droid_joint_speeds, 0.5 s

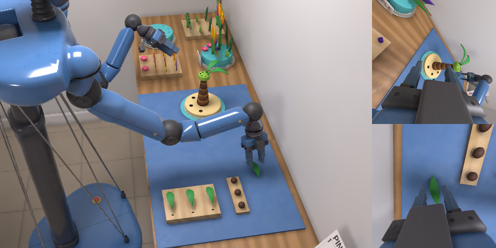R joints 14 44 62 -15 -102 70, 659 -420 888, 1 -27 -96, -100 -4 0, 43. L joints 15 16 127 37 -99 28, 574 212 1045, 67 -44 -60, 10 -75 65, 60. Torso joints 620. Base. Camera -82 -1389 2193, 30 67 -68, 91 -41 0

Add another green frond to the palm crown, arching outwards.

[0.00, -0.02, -0.10, 0.00, 0.11, 0.03, 0.58, 0.00, 0.00, 0.00, 0.00, 0.00, 0.00, 0.36, 0.000, 0.000, 0.000, 0.000]
